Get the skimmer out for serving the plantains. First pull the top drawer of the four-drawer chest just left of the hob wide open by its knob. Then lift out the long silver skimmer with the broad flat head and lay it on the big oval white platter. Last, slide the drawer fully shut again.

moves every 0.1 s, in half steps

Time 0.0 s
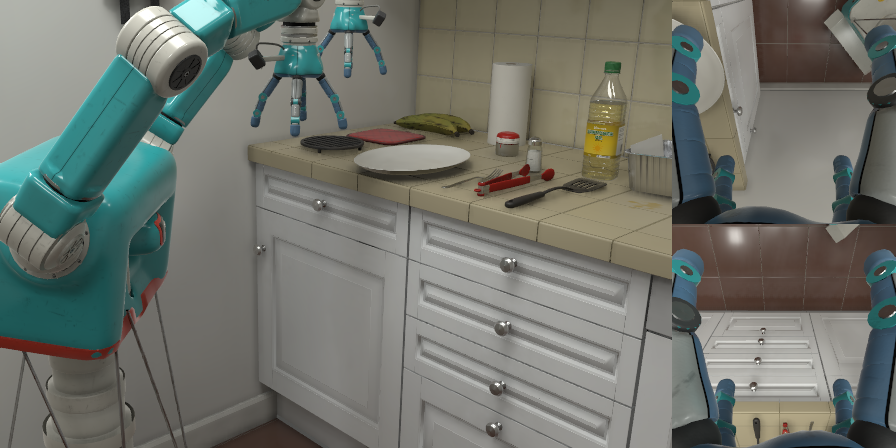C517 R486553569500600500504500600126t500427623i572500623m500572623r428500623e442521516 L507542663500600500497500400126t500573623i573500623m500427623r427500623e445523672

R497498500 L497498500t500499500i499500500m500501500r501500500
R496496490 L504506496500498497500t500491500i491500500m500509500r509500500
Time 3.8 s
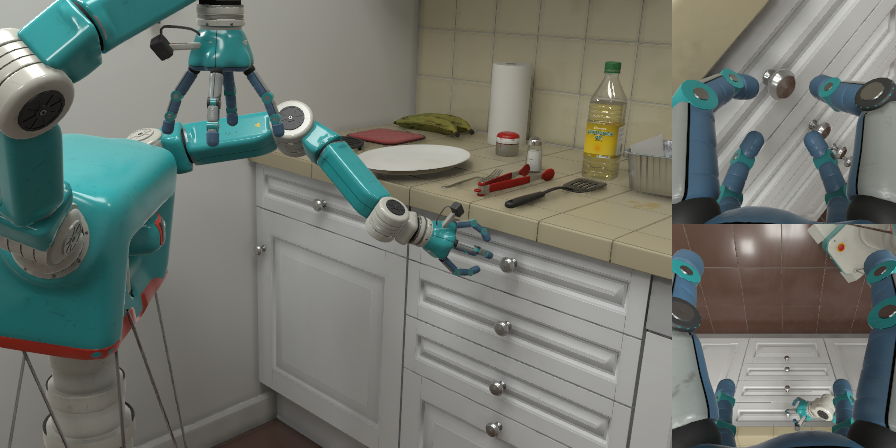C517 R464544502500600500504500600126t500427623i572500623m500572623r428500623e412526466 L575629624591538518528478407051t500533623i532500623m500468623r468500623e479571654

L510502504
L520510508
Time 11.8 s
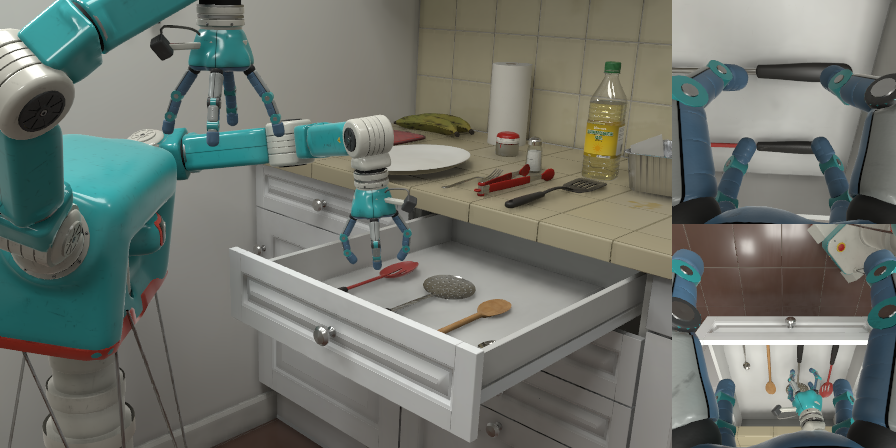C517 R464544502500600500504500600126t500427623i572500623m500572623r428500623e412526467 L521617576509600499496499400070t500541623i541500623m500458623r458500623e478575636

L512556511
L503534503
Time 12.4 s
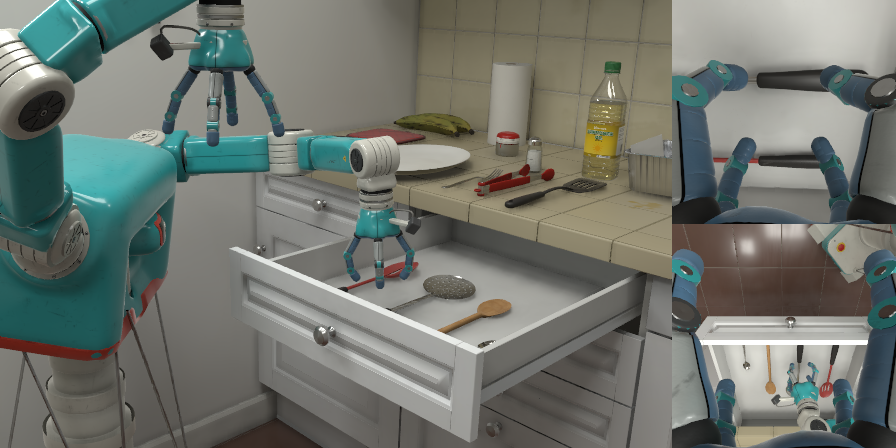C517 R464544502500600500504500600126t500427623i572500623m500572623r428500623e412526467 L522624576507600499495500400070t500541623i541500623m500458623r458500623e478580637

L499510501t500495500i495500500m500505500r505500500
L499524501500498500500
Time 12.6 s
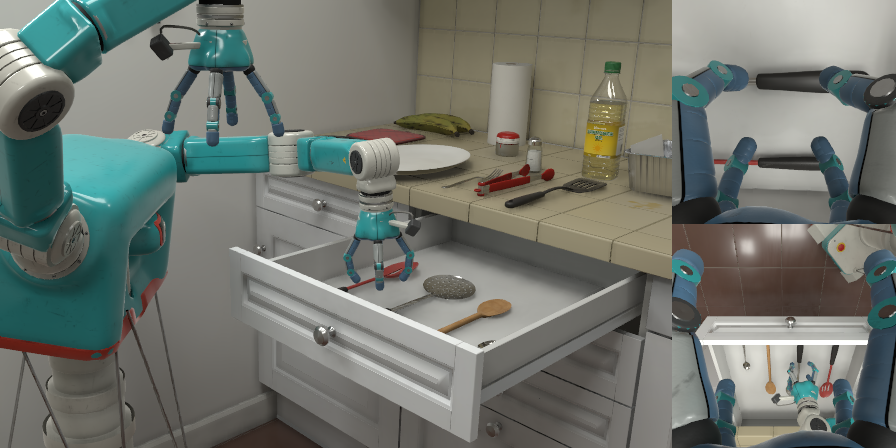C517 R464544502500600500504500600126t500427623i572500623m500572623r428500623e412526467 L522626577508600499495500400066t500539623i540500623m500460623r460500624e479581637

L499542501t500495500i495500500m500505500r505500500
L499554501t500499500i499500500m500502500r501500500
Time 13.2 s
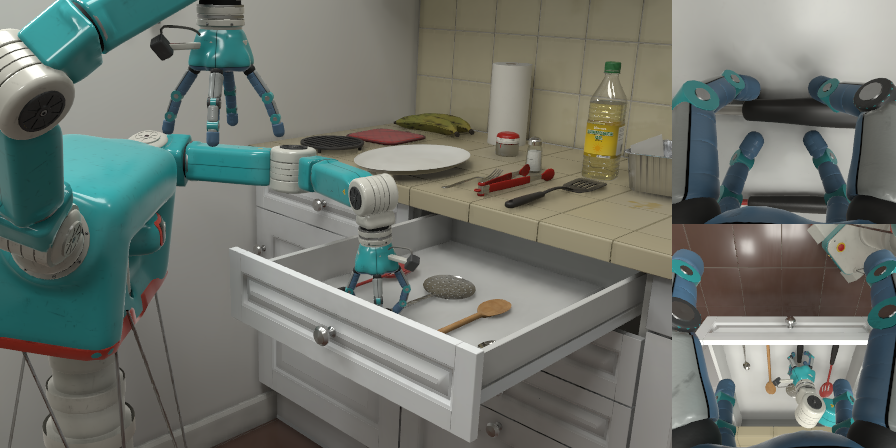C517 R464544502500600500504500600126t500427623i572500623m500572623r428500623e412526467 L522641577507600500497500400047t500530623i530500623m500469623r470500623e479589638

L499512501t500489500i489500500m500511500r512500500
Lt500489500i488500500m500512500r510500500
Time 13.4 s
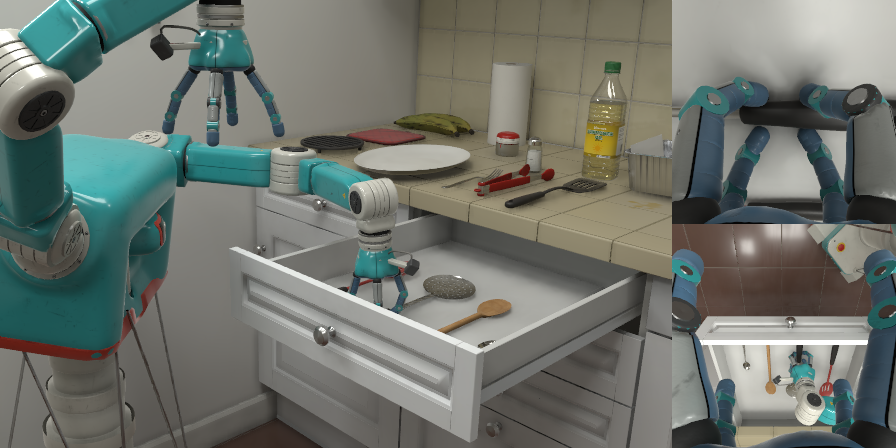C517 R464544502500600500504500600126t500427623i572500623m500572623r428500623e412526467 L522642577507600500497500400034t500523623i523500623m500476623r476500624e479590638

Lt500493500i493500499r502500499
Lt500491495i486500493m500514493r516500492
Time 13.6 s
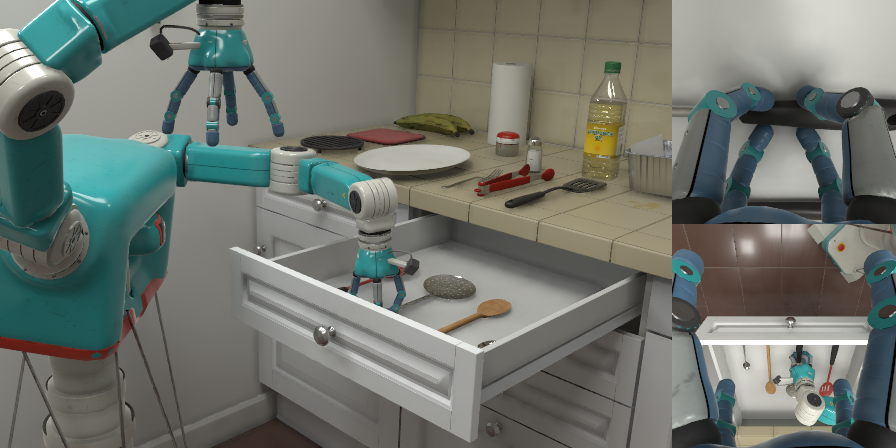C517 R464544502500600500504500600126t500427623i572500623m500572623r428500623e412526467 L522642577508600500497500400029t500521624i518500623m500479624r477500624e479590638

Lt500481488i475500483m500526483r530500481
Lt500476483i469500475m500533475r536500474
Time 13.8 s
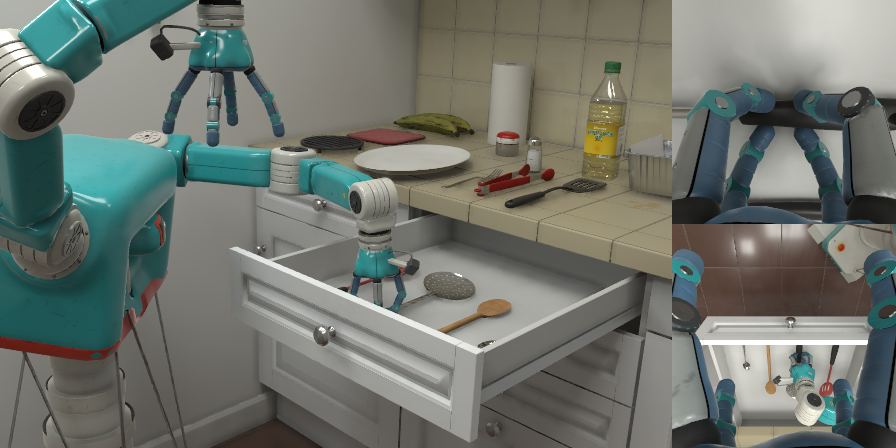C517 R464544502500600500504500600126t500427623i572500623m500572623r428500623e412526467 L522642577507600500496500400024t500519622i518500622m500481622r480500622e479590638

Lt500479486i468500475m500531477r533500477
Li469500476
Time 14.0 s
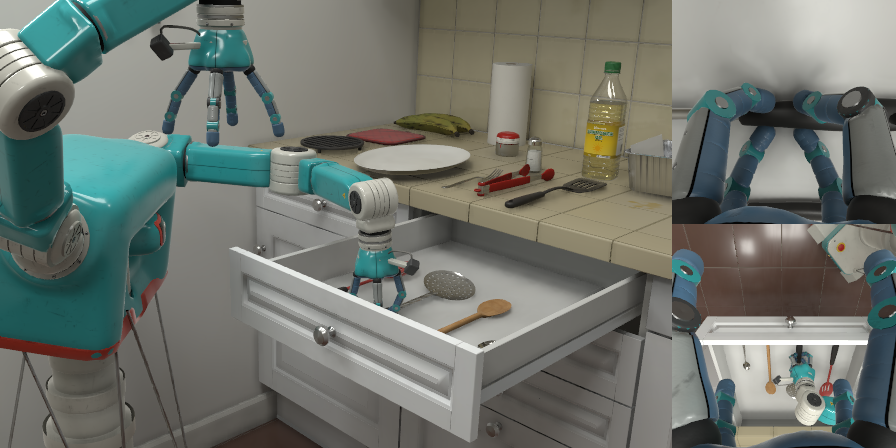C517 R464544502500600500504500600126t500427623i572500623m500572623r428500623e412526467 L522642577507600500496500400024t500518621i518500622m500481622r480500621e479590638

L500494500
L500478500
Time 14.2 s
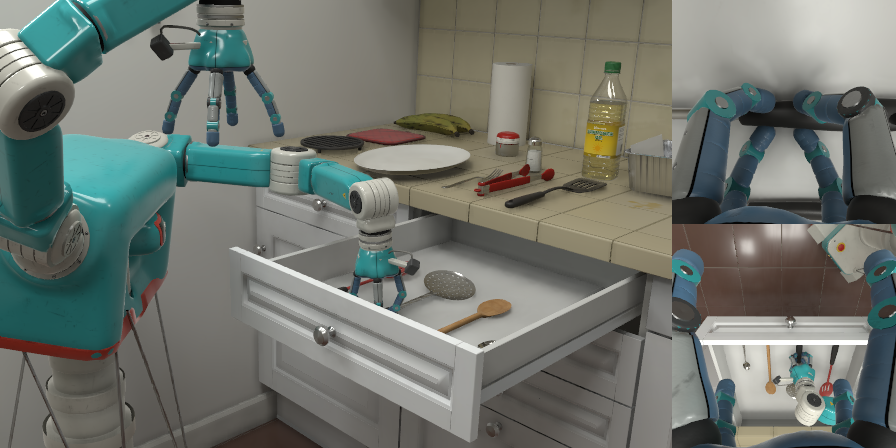C517 R464544502500600500504500600126t500427623i572500623m500572623r428500623e412526467 L522642577507600500496500400024t500518621i518500622m500481622r480500621e479590638

L497456500
L496430501
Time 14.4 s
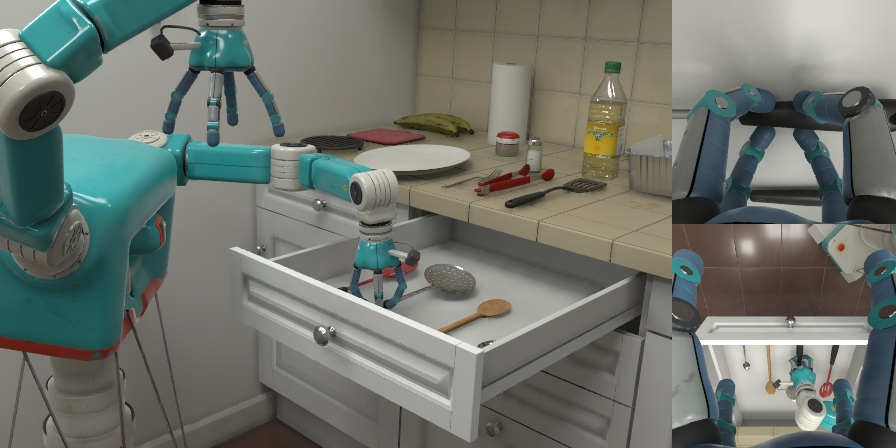C517 R464544502500600500504500600126t500427623i572500623m500572623r428500623e412526467 L522637577507600500497500400024t500518621i518500622m500481622r480500621e479588638

L493410504
L486396512500498500500
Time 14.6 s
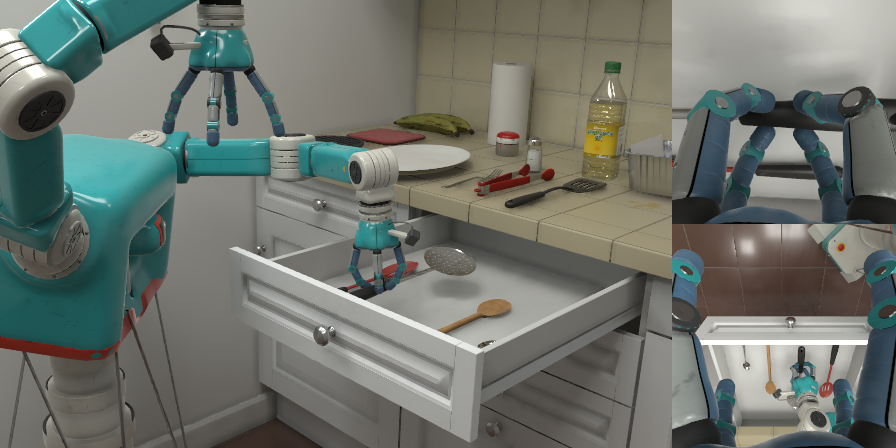C517 R464544502500600500504500600126t500427623i572500623m500572623r428500623e412526467 L521626578507600500497500400024t500518621i518500622m500481622r480500621e479583638

L478392520
L474390525500498500500
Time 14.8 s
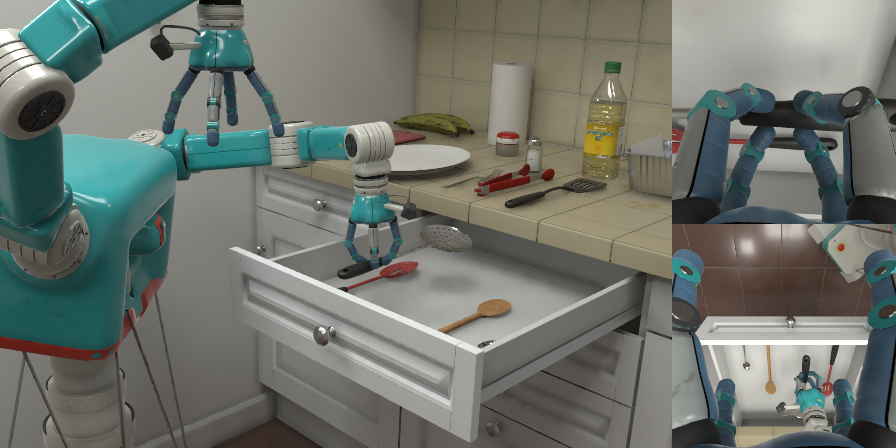C517 R464544502500600500504500600126t500427623i572500623m500572623r428500623e412526467 L519615580507600499498500400024t500518621i518500622m500481622r480500621e479577641

L475390526500496500500
L475392526e485426521
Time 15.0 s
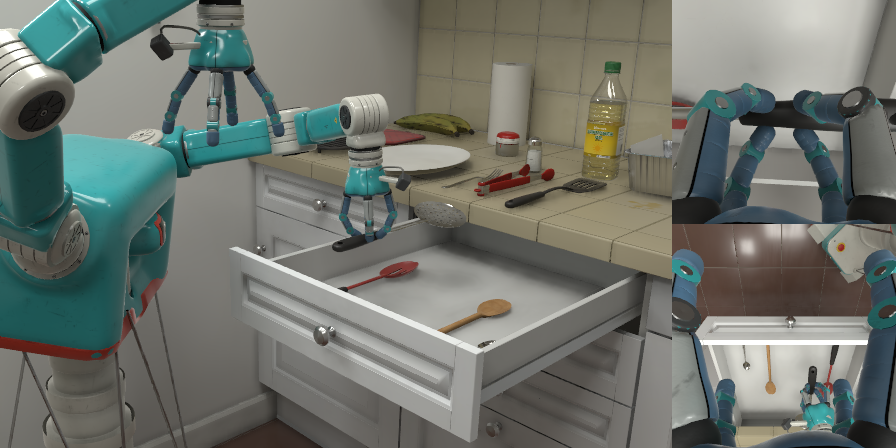C517 R464544502500600500504500600126t500427623i572500623m500572623r428500623e412526467 L517606582507600499499499400024t500518621i518500622m500481622r480500621e478571643

L474392527e476410522
L477396536500496500500e472412526
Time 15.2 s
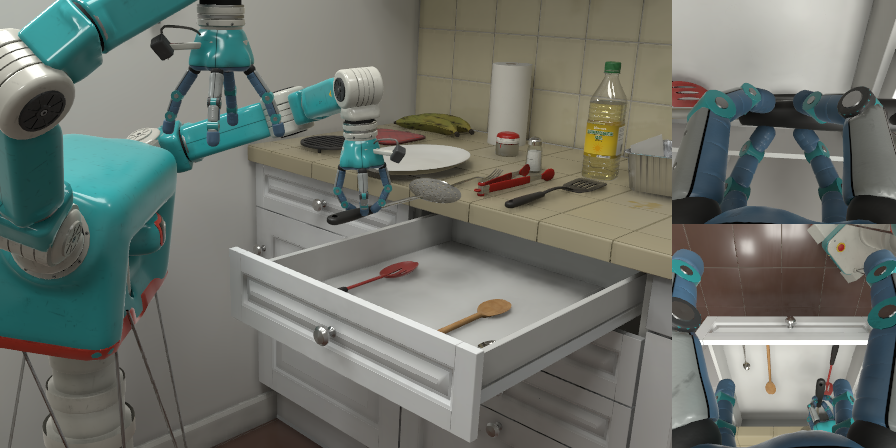C517 R464544502500600500504500600126t500427623i572500623m500572623r428500623e412526467 L514592586507600499500499400024t500518621i518500622m500481622r480500621e476561646

L482404550e472426534
L490420571500496500500e473436551
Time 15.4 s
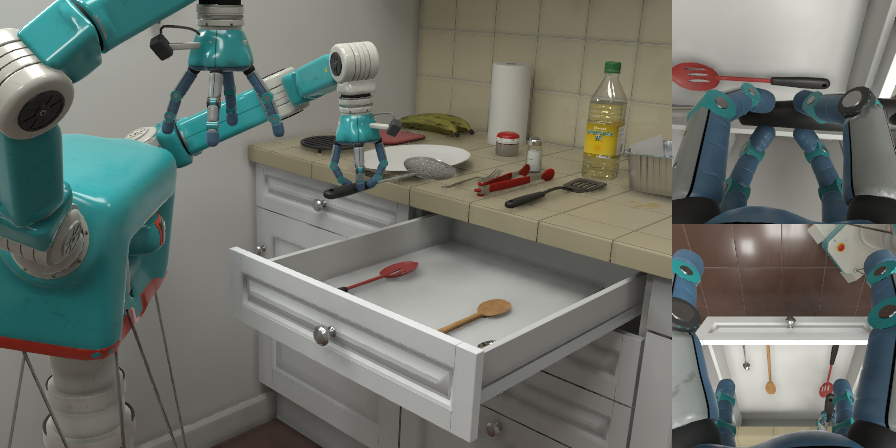C517 R464544502500600500504500600126t500427623i572500623m500572623r428500623e412526467 L512583592507600499501499400024t500518621i518500622m500481622r480500621e473553649

L497436589e476452565
L506458600501498501500e481474571
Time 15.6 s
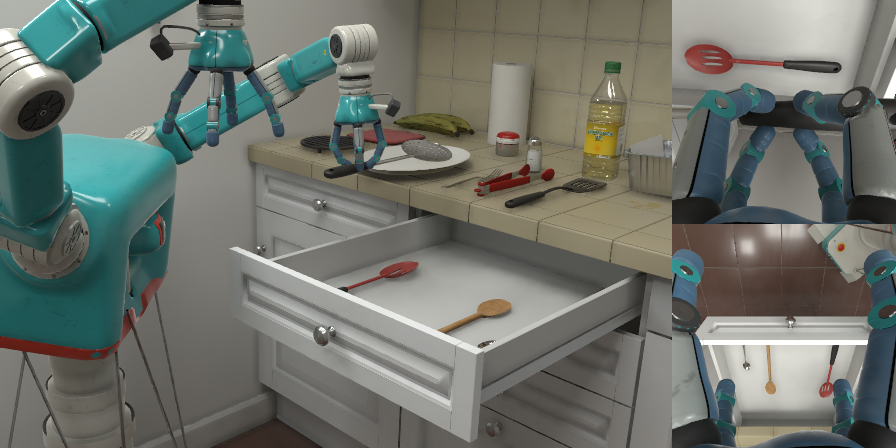C517 R464544502500600500504500600126t500427623i572500623m500572623r428500623e412526467 L513577602507600499502499400024t500518621i518500622m500481622r480500621e470547656

L512480606e479482577
L516492607500498500500e479490580
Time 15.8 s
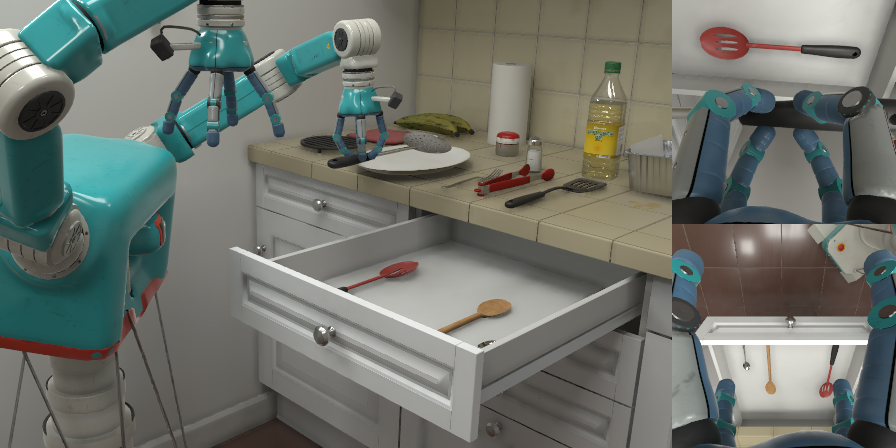C517 R464544502499600500504500600126t500427623i572500623m500572623r428500623e412526467 L514576614506600499503499400024t500518621i518500622m500481622r480500621e468546665

L517496609
L519502610501498499500
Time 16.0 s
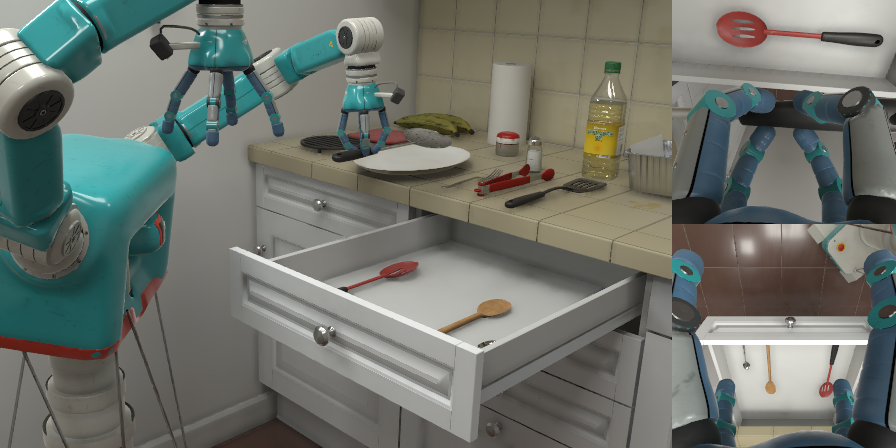C517 R464544502500600500504500600126t500427623i572500623m500572623r428500623e412526467 L516576626507600499504499400024t500518621i518500622m500481622r480500621e466546673

L520502609
L519500607
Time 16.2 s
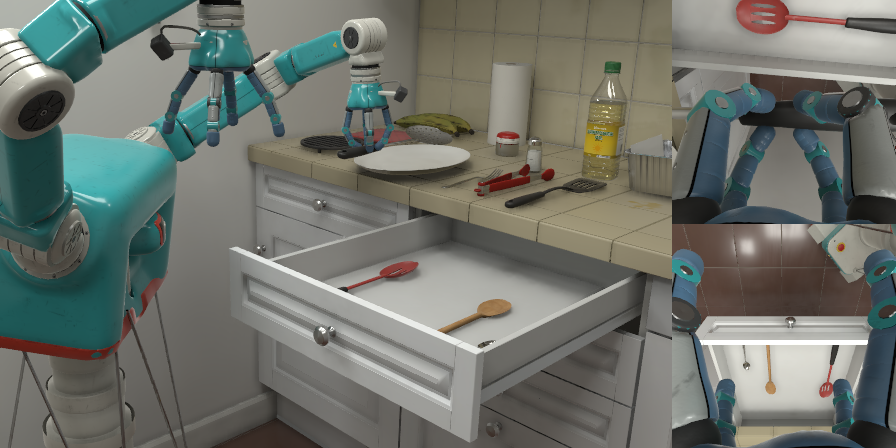C517 R464544502500600500504500600126t500427623i572500623m500572623r428500623e412526467 L519577637507600500504499400024t500518621i518500622m500481622r480500621e464547681

L519498607500498500500
L517500609
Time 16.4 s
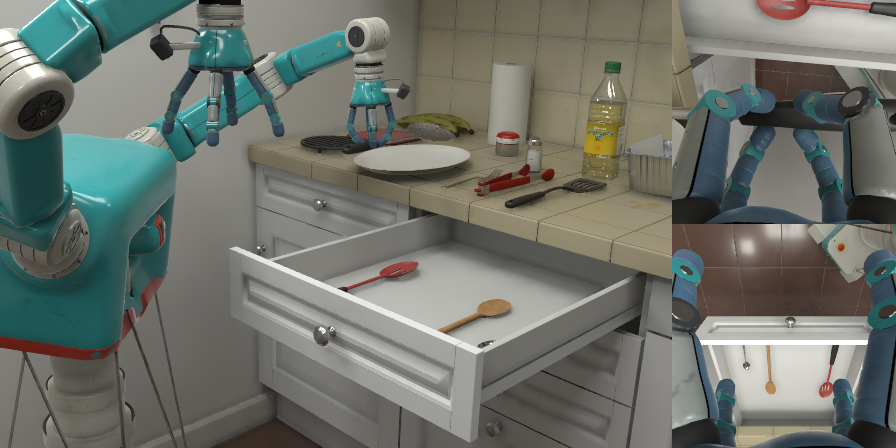C517 R464544502500600500504500600126t500427623i572500623m500572623r428500623e412526467 L521577649506600499505499400024t500518621i518500622m500481622r480500621e462549686

L519500610
L519500607501498499500
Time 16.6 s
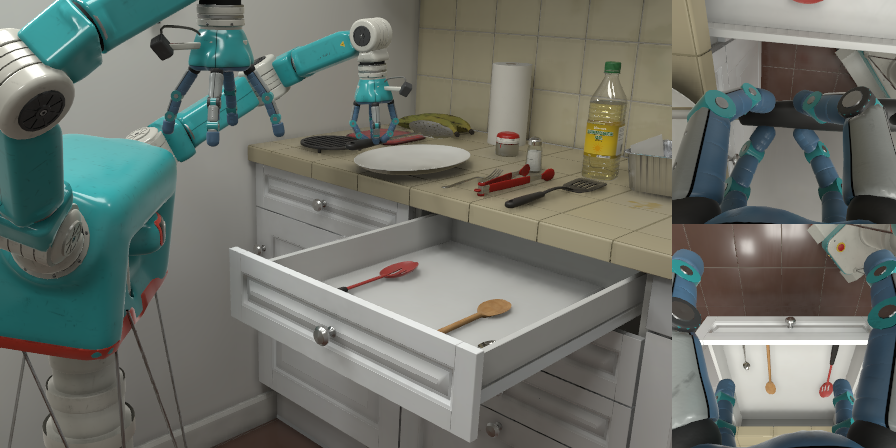C517 R464544502500600500504500600126t500427623i572500623m500572623r428500623e412526467 L523577661506600499505499400024t500518621i518500622m500481622r480500621e460551691

L519500607
L517500609500498500500
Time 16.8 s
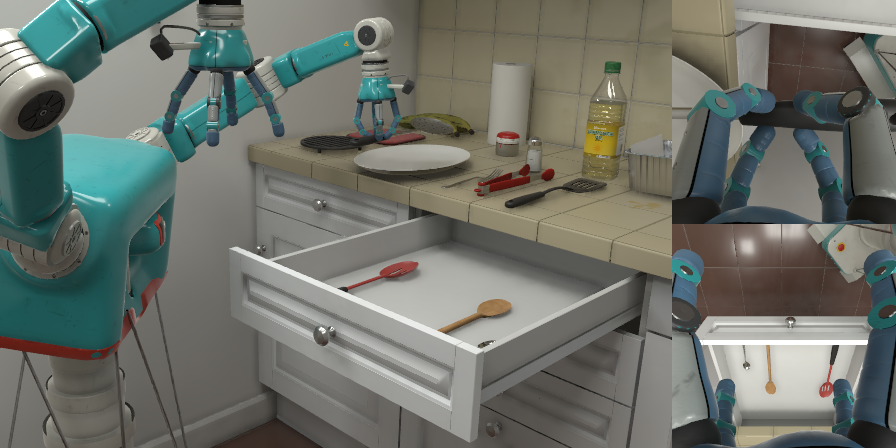C517 R464544502500600500504500600126t500427623i572500623m500572623r428500623e412526467 L525578672507600499506499400024t500518621i518500622m500481622r480500621e459552694

L517502609
L520502606501498499500
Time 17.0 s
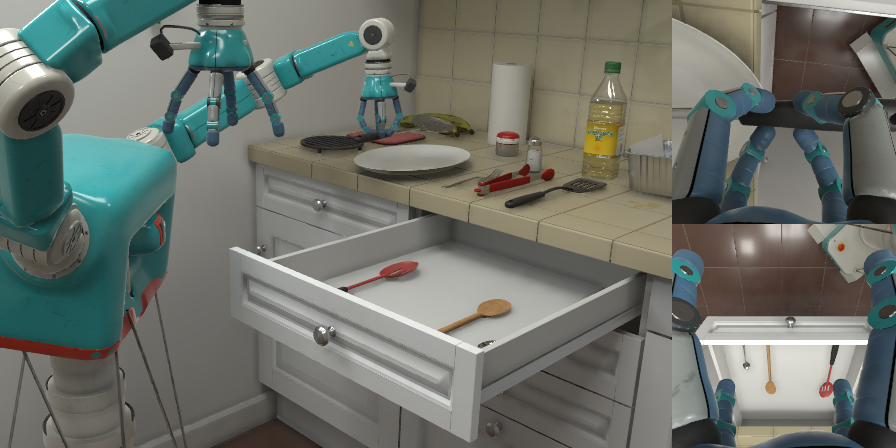C517 R464544502500600500504500600126t500427623i572500623m500572623r428500623e412526467 L527578684506600499506498400024t500518621i518500622m500481622r480500621e458553696

L520506603501498499500
L521518596
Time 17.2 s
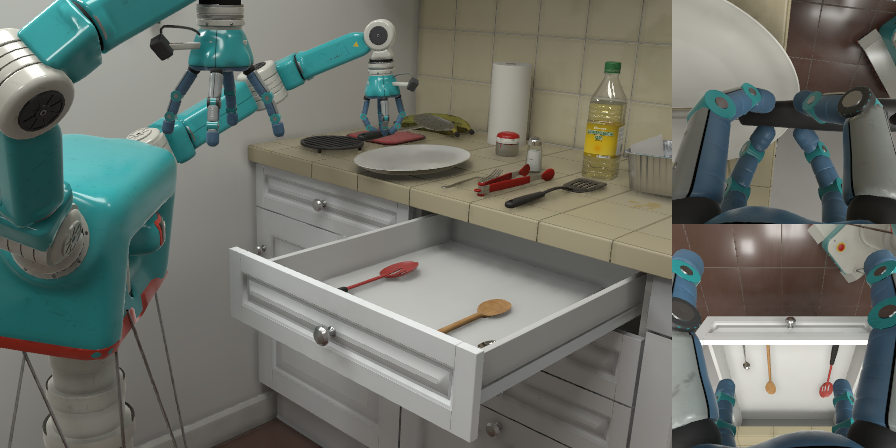C517 R464544502500600500504500600126t500427623i572500623m500572623r428500623e412526467 L529580695506600499507498400024t500518621i518500622m500481622r480500621e459554696

L524530584
L525542566503498500500
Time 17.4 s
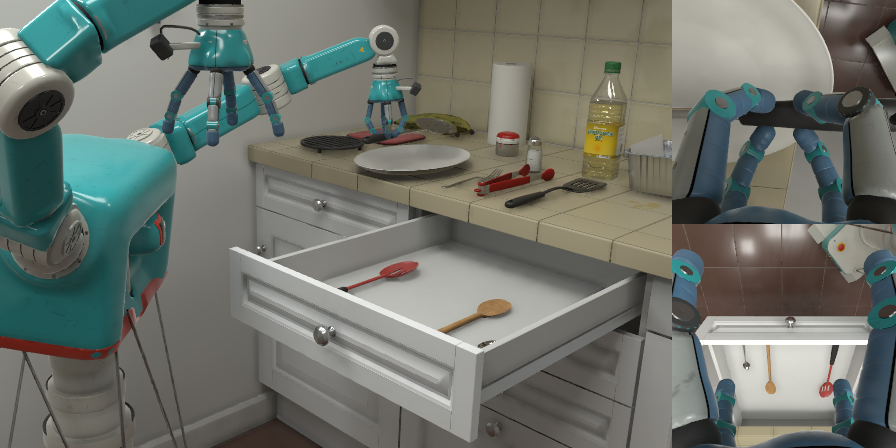C517 R464544502500600500504500600126t500427623i572500623m500572623r428500623e412526467 L532584704506600499507498400024t500518621i518500622m500481622r480500621e461556694

L522546552
L519540535
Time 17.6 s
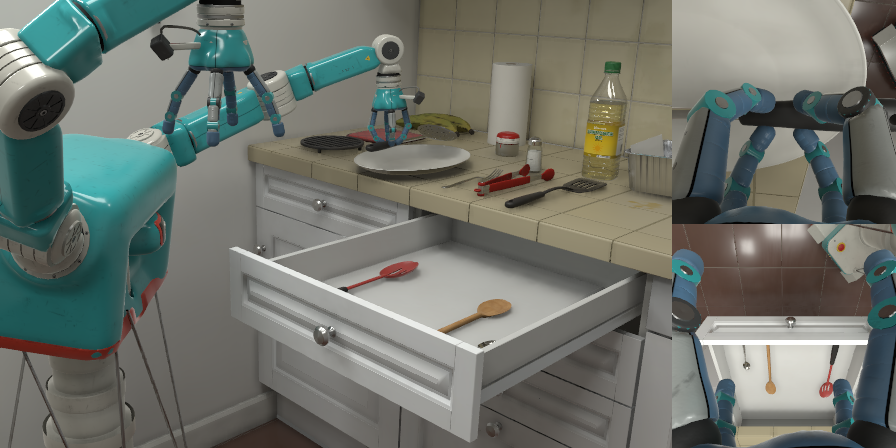C517 R464544502500600500504500600126t500427623i572500623m500572623r428500623e412526467 L534589709506600500508499400024t500518621i518500622m500481622r480500621e464559692

L513530521
L506514508
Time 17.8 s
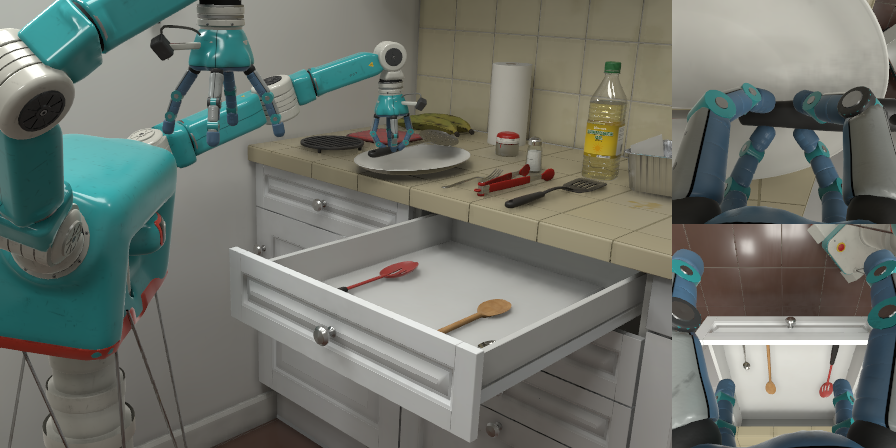C517 R464544502500600500504500600126t500427623i572500623m500572623r428500623e412526467 L535593711506600500508499400024t500518621i518500622m500481622r480500621e466561689

hold
hold
